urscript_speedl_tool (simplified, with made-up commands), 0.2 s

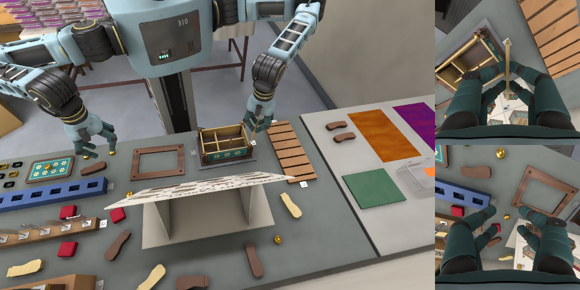R -353 510 347, 0 100 0, 88 0 48, 33, tips 19 -25 131, 19 25 131, -19 25 131, -19 -25 131. L 133 545 461, 0 100 -1, 92 -1 -39, 0, tips 19 7 129, 19 -7 130, -19 -6 130, -19 8 130. Base. Camera 691, 0 82 57, 100 1 0

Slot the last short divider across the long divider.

right: speedl(in_tool([0.000, 0.000, 0.000, 0.00, 0.00, 0.00]), a=5)
right: rq_move(179)
right: set_thumb([0.000, 0.000, 0.000])
right: set_index([0.000, 0.000, 0.000])
right: set_middle([0.000, 0.000, 0.000])
right: set_ring([0.000, 0.000, 0.000])
left: speedl(in_tool([-0.041, -0.183, 0.048, 0.01, -0.02, -1.27]), a=5)
left: rq_move(255)
left: set_thumb([0.000, 0.000, 0.000])
left: set_index([0.000, 0.000, 0.000])
left: set_middle([0.000, 0.000, 0.000])
left: set_ring([0.000, 0.000, 0.000])
set_base([0.000, 0.000, 0.00])
